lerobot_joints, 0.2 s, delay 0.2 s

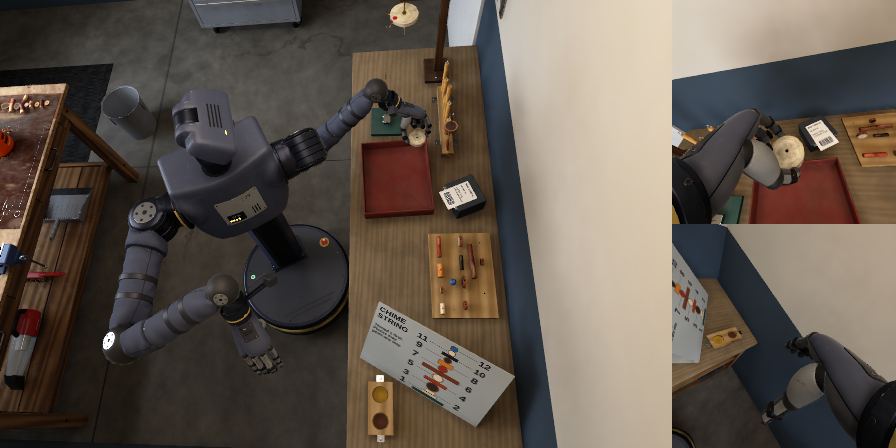R joints 93 31 -67 116 -115 105 -104, 497 -74 1263, 0 0 -100, 100 0 0, 96, tips 15 -12 123, 21 106 124, 4 106 125, -13 107 122, -28 104 102. L joints -31 8 105 128 58 -94 22, 59 597 1089, 42 -7 -90, -16 -99 0, 33, tips 15 -13 124, 15 -78 125, 7 -45 62, -10 -42 56, -22 -42 51. Torso joints 822. Camera 783 125 2424, -39 7 -92, 43 90 -12
{"right_j1.pos": 92.9, "right_j2.pos": 30.6, "right_j3.pos": -67.4, "right_j4.pos": 115.6, "right_j5.pos": -115.1, "right_j6.pos": 105.0, "right_j7.pos": -104.2, "right_grip.pos": 100, "right_thumb_x.pos": 14.9, "right_thumb_y.pos": -12.0, "right_thumb_z.pos": 123.1, "right_index_x.pos": 21.1, "right_index_y.pos": 105.6, "right_index_z.pos": 124.2, "right_middle_x.pos": 3.9, "right_middle_y.pos": 106.2, "right_middle_z.pos": 125.3, "right_ring_x.pos": -12.5, "right_ring_y.pos": 106.7, "right_ring_z.pos": 121.6, "right_little_x.pos": -28.1, "right_little_y.pos": 104.4, "right_little_z.pos": 102.2, "left_j1.pos": -30.8, "left_j2.pos": 7.6, "left_j3.pos": 105.4, "left_j4.pos": 128.0, "left_j5.pos": 57.8, "left_j6.pos": -94.5, "left_j7.pos": 21.8, "left_grip.pos": 35, "left_thumb_x.pos": 15.3, "left_thumb_y.pos": -13.1, "left_thumb_z.pos": 124.2, "left_index_x.pos": 14.6, "left_index_y.pos": -77.7, "left_index_z.pos": 125.1, "left_middle_x.pos": 6.8, "left_middle_y.pos": -45.0, "left_middle_z.pos": 62.2, "left_ring_x.pos": -10.0, "left_ring_y.pos": -42.0, "left_ring_z.pos": 56.2, "left_little_x.pos": -21.9, "left_little_y.pos": -41.5, "left_little_z.pos": 50.8, "t1.pos": 822.4}

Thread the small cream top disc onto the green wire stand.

{"right_j1.pos": 92.9, "right_j2.pos": 30.6, "right_j3.pos": -67.4, "right_j4.pos": 115.7, "right_j5.pos": -115.1, "right_j6.pos": 105.0, "right_j7.pos": -104.2, "right_grip.pos": 100, "right_thumb_x.pos": 14.9, "right_thumb_y.pos": -12.0, "right_thumb_z.pos": 123.1, "right_index_x.pos": 21.1, "right_index_y.pos": 105.6, "right_index_z.pos": 124.2, "right_middle_x.pos": 3.9, "right_middle_y.pos": 106.2, "right_middle_z.pos": 125.3, "right_ring_x.pos": -12.6, "right_ring_y.pos": 106.7, "right_ring_z.pos": 121.6, "right_little_x.pos": -28.2, "right_little_y.pos": 104.3, "right_little_z.pos": 102.2, "left_j1.pos": -36.1, "left_j2.pos": 5.4, "left_j3.pos": 118.6, "left_j4.pos": 119.9, "left_j5.pos": 64.4, "left_j6.pos": -95.4, "left_j7.pos": 14.9, "left_grip.pos": 19, "left_thumb_x.pos": 15.9, "left_thumb_y.pos": -31.3, "left_thumb_z.pos": 121.5, "left_index_x.pos": 16.4, "left_index_y.pos": -60.7, "left_index_z.pos": 122.2, "left_middle_x.pos": 6.8, "left_middle_y.pos": -45.0, "left_middle_z.pos": 62.2, "left_ring_x.pos": -10.5, "left_ring_y.pos": -41.5, "left_ring_z.pos": 56.9, "left_little_x.pos": -21.5, "left_little_y.pos": -41.5, "left_little_z.pos": 50.7, "t1.pos": 822.3}
